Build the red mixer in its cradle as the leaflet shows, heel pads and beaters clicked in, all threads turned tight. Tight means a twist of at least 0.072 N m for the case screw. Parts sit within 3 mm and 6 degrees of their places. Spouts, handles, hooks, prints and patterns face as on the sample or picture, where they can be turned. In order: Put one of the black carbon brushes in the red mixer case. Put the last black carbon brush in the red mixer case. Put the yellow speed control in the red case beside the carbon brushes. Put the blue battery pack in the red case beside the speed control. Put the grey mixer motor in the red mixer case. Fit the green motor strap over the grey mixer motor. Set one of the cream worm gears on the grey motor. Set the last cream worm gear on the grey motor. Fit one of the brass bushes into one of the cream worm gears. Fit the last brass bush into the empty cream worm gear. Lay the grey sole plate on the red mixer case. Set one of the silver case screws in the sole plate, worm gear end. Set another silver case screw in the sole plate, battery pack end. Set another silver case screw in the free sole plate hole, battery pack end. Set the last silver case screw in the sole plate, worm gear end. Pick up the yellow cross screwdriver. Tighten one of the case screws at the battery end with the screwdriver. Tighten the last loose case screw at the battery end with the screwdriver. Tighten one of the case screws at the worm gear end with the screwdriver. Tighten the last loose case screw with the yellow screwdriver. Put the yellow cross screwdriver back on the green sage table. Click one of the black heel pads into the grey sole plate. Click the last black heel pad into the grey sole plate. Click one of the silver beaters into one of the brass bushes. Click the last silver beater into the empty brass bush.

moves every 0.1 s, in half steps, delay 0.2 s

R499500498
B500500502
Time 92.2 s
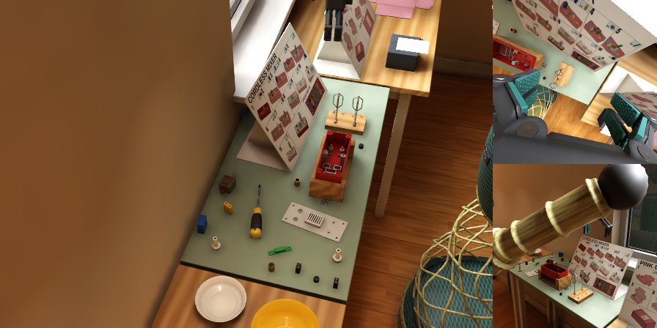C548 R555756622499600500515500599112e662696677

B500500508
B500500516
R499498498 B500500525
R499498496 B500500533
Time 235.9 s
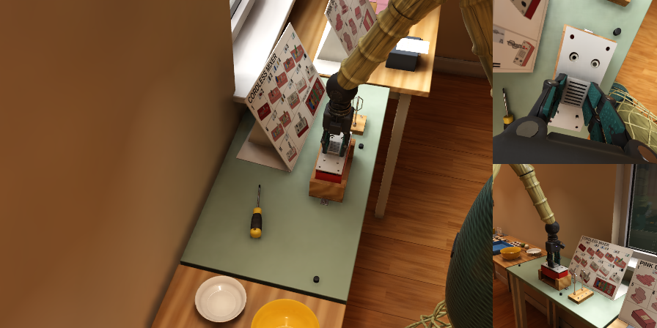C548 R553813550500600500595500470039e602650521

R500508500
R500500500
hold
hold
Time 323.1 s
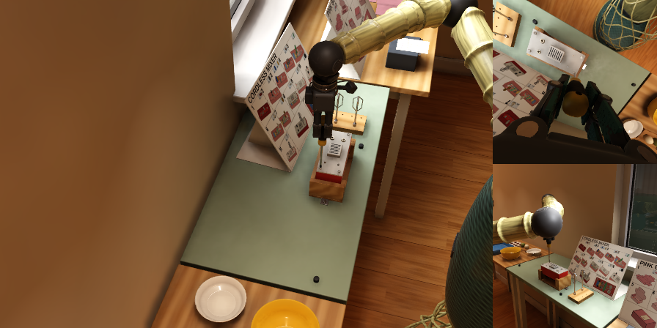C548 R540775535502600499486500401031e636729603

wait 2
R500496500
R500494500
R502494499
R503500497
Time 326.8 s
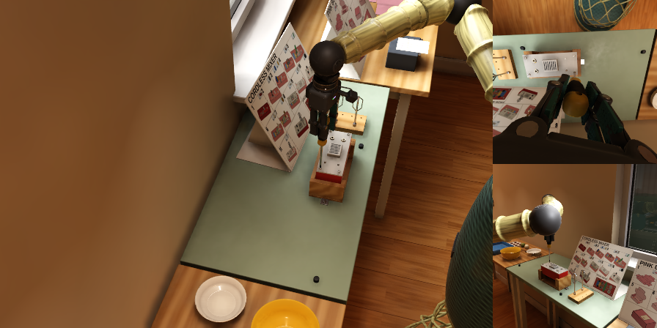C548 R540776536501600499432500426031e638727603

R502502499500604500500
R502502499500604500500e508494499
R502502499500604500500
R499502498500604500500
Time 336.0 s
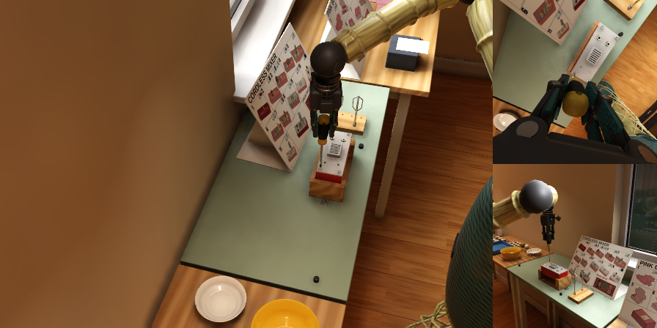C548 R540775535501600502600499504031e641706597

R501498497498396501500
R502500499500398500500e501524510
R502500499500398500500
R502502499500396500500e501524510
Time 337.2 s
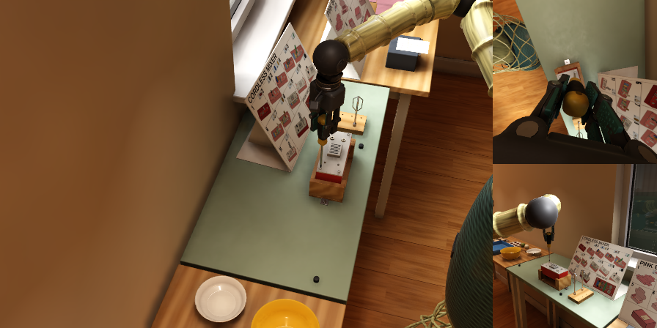C548 R540775535499600499423500563031e641721602

R499498498500396500500
R499498498498398501500e492518503
R497500499498398501500
R497500499500396500500e491516503
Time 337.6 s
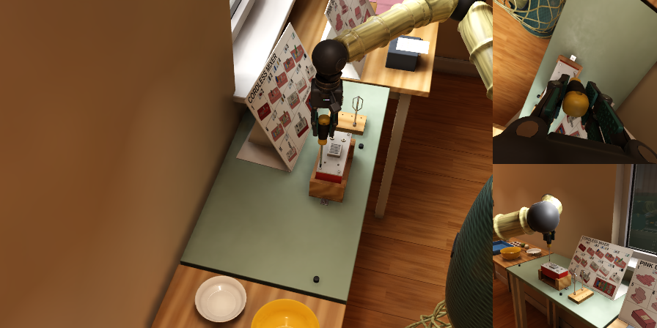C548 R540775536499600498400499501031e640724603

R497500499500396500500
R497500497498398501500e490514501
R499498496498398501500
R499500498500400500500e490514501
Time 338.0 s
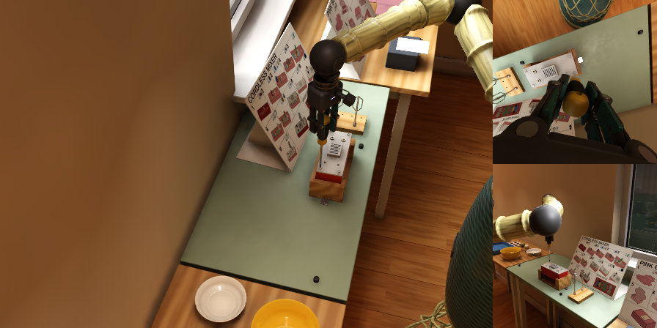C548 R540775536501600498434499425031e638728603

R499506498500424500500
R499514496500460500500
R501510497500520500500
R502508499500574500500e507502502
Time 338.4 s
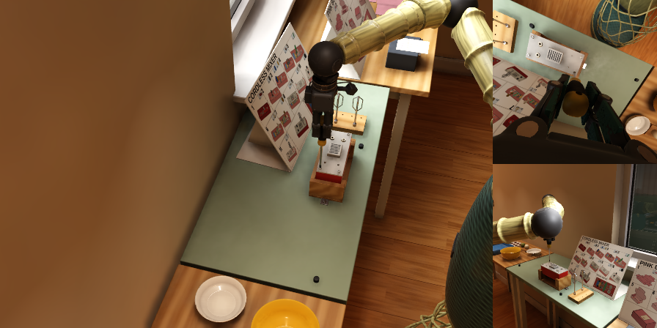C548 R539776535502600499481499402031e637730604

R501508502500600500500
R501508502500606500500
R500508500500606500500e510488499
R502508499502606499500e508492499
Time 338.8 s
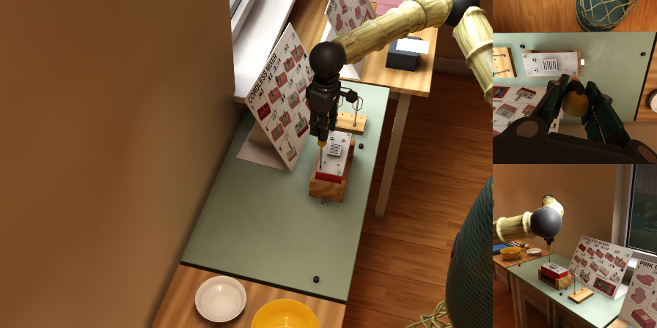C548 R540776536501600498435499424031e638729604

R502508499499606498500e508492499
R503508501500608500500e508490497
R502508499500608500500e508488497
R502508499501606497500e506488498
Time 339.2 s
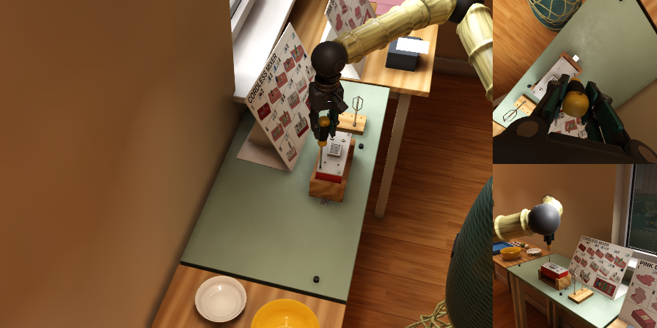C548 R540776536499600498400499492031e640726603

R501508497501606497500e503484497
R502508499499608498500e503488497
R502508499499608498500e501486496
R501508497499606498500e501484496
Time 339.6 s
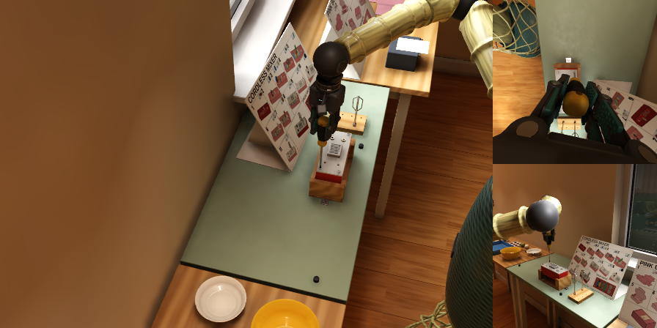C548 R540776535498600499423499564031e641723603

R501508496501606497500e496482493
R499508496501606497500e498480494
R499508498499608498500e497480492
R499508498499608498500e498482494
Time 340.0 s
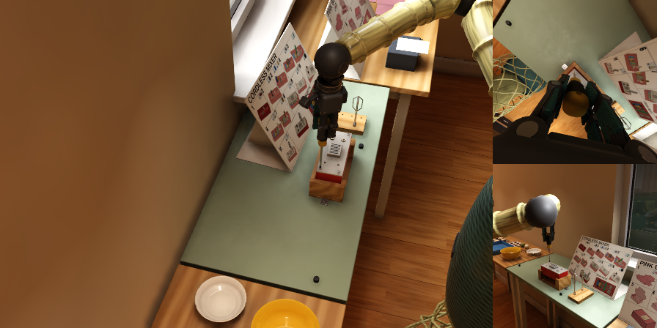C548 R541776535497600501490499600031e641719602

R499508498499606498500e498484494
R499508498499606498500e497482492
R499508498499608498500e497480492
R499508498500608500500e497480492
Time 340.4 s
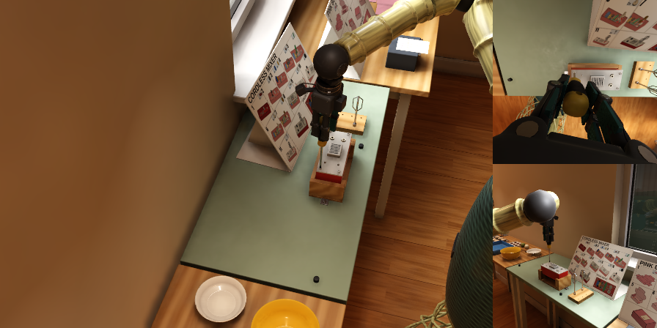C548 R540776535499600502570499571031e641713599

R497508499500606500500e497480492
R498506501499606498500e497482492
R498506501499606498500
R498506501500580500500e500486494
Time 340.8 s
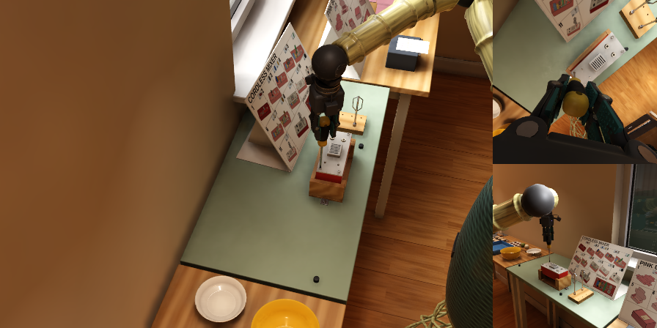C548 R540776534500600502600500501031e640709598

R500506500500538500500
R500506500500512500500
hold
hold
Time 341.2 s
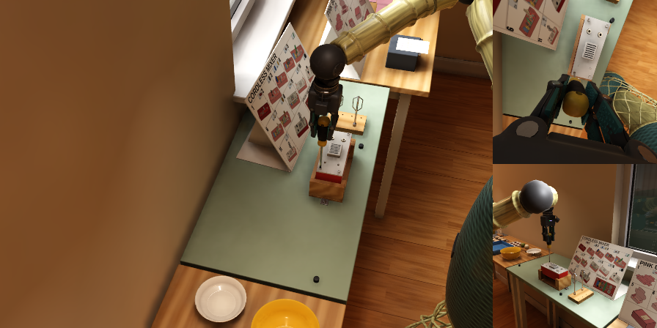C548 R540776535501600502594500466031e640707597

hold
R500498500500504500500
R500492500500500500500
R500490500500462500500
R501494497500418500500e498518507
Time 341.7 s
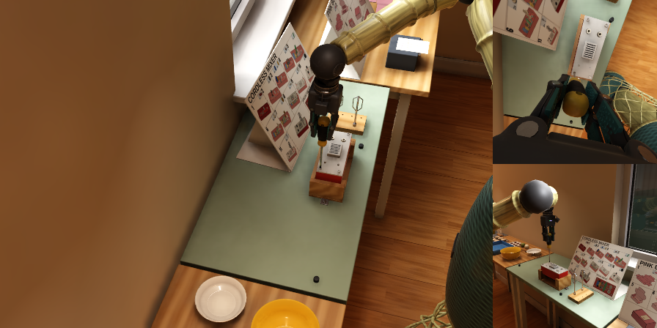C548 R540776535501600502594500465031e641706597

R501498497500398500500
R500500500500396500500e499526511
R502500499498396501500
R502500499498396501500e501524508
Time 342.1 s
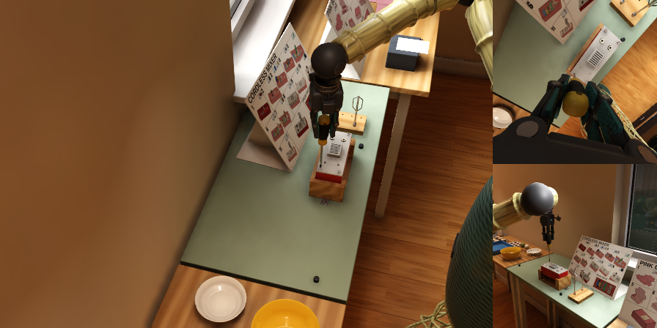C548 R540775535500600502599500513031e641709598

R502498499500398500500
R502500499500398500500e501522508
R499500498500396500500
R500500500500396500500e501524508
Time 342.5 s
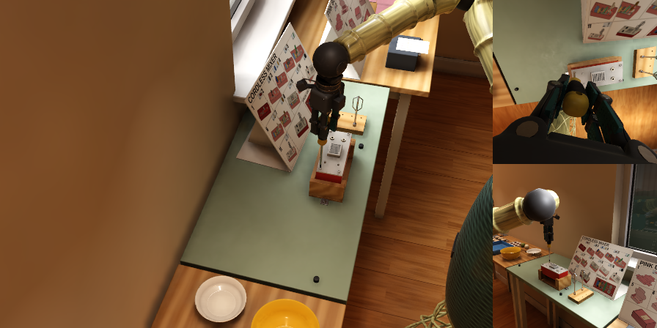C548 R540775535499600502562500579031e641713600

R500498500498398501500
R500500500498398501500e501524508
R500500500500396500500
R498500501500396500500e497516505
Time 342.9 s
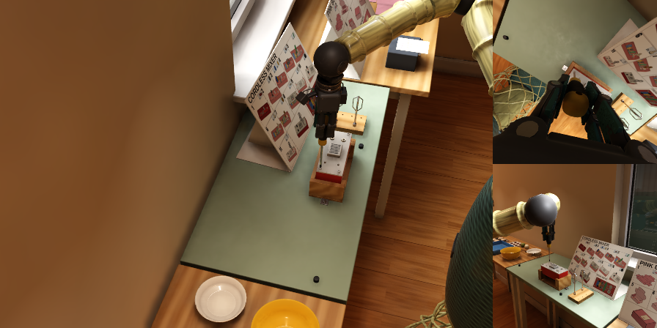C548 R541775535498600500490500599031e641718601

R497498499500398500500
R500498500498398501500e497520505
R500500500498396501500
R498500501498396501500e493520504
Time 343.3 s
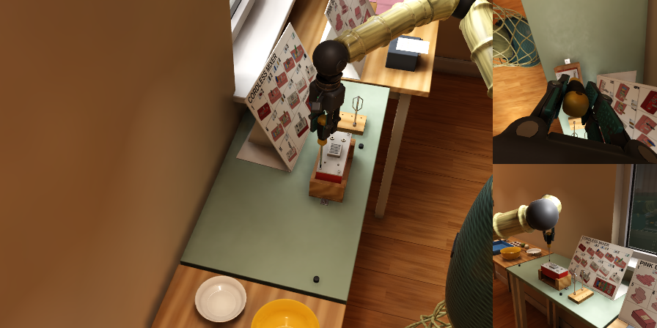C548 R540775535499600499424499565031e641722602

R497500499501398502500
R497500497501398502500e492514503
R499500496500396500500
R497498499498396501500e490516501
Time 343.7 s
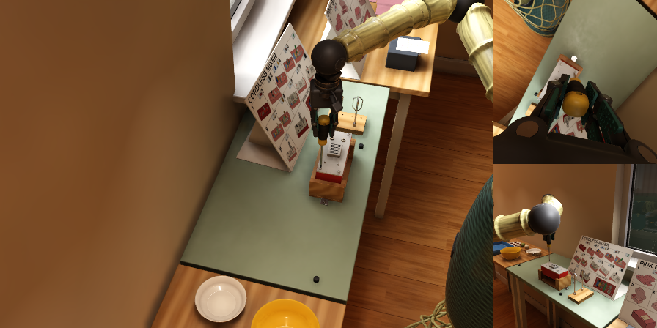C548 R540775536499600498400499494031e640725603

R497498499498398501500
R499500498500398500500e490514501
R499500496500398500500
R499506496500422500500
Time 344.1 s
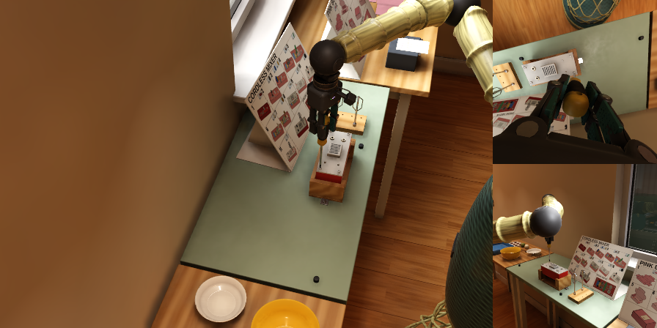C548 R540775536501600498433499426031e638728604

R499514498500456500500e497514503
R502512499500514500500e501510502
R500510500500568500500e507500502
R501508502500598500500e511494501
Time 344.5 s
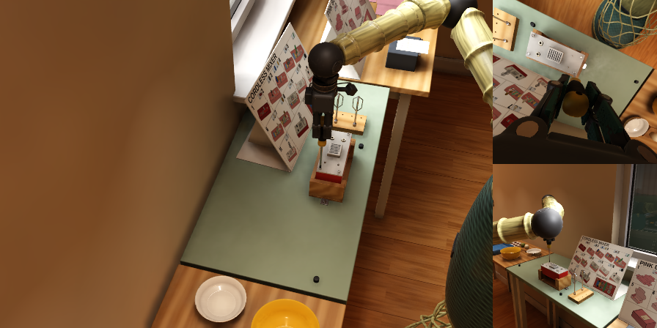C548 R540776535502600500482500402031e636731604

R502508499500606500500e511494501
R502508499500608500500e510490499
R500508500499608498500e508490499
R500508500499606498500e508490499
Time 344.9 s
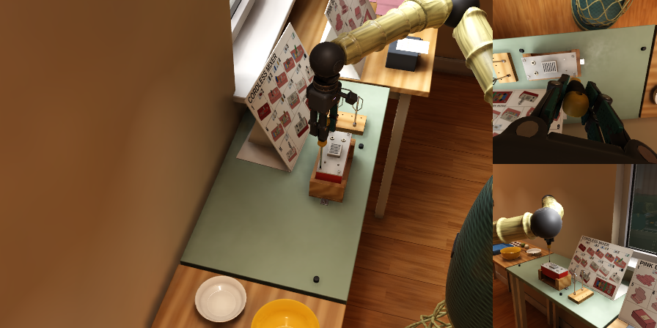C548 R540776535500600499423499437031e638728604

R502508499500606500500e510488499
R502508499500608500500e510488499
R502508499499608498500e506490498
R502508499499606498500e503486495
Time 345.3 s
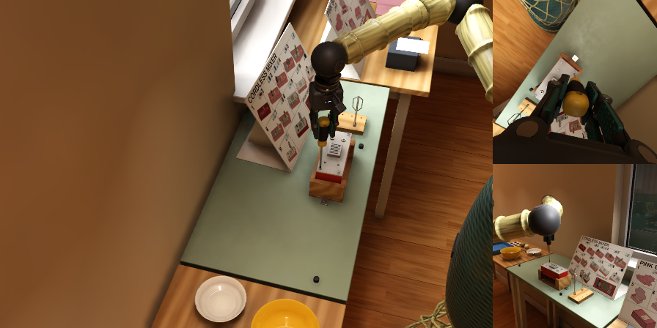C548 R540776535499600499400499509031e640726603

R501508497501606497500e503484497
R501508497501608497500e501484496
R501508497499608498500e501484496
R501508497499608498500e501484496
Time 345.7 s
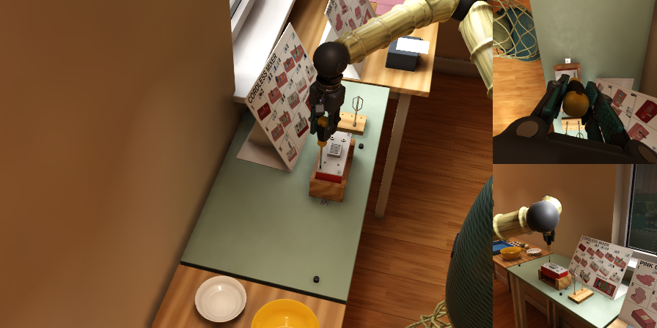C548 R540776535498600499428499570031e641723603

R501508497499606498500e498484494
R501508496499606498500e498484494
R499508496499608498500e496482493
R499508498499608498500e496482493
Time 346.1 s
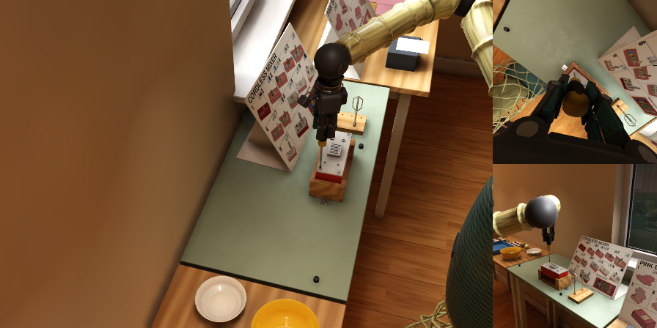C548 R541776535497600501498499600031e641719602

R499508498499608498500e498484494
R499508498499606498500e498482494
R497508499499606498500e496482493
R497508499499608498500e497480492
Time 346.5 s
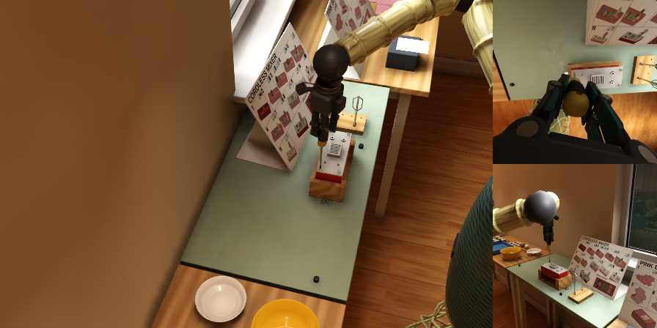C548 R540777535499600502569499572031e641715600

R499508498500608500500e499480492
R500508500500606500500e502482493
R498508501498584501500e503488495
R498508501498544501500
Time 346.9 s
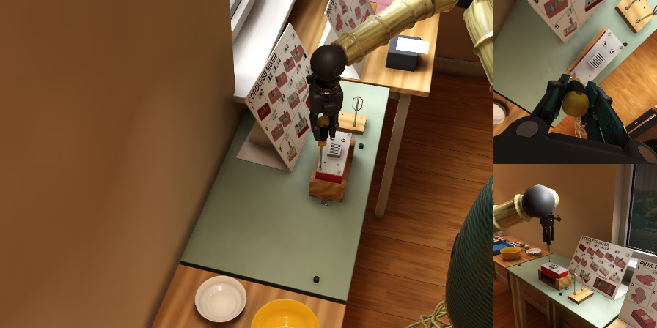C548 R540777534501600503600500493031e640709598

hold
hold
R500498500500504500500
R500492500500500500500
